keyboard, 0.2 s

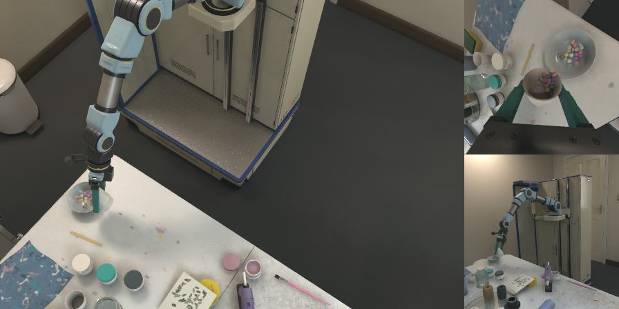R -379 1314 557, -14 90 -41, 3 42 91, 62. Camera 1400, 2 87 48, 100 -3 0

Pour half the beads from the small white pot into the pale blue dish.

> d10 s5 i3 q3 j7 x6
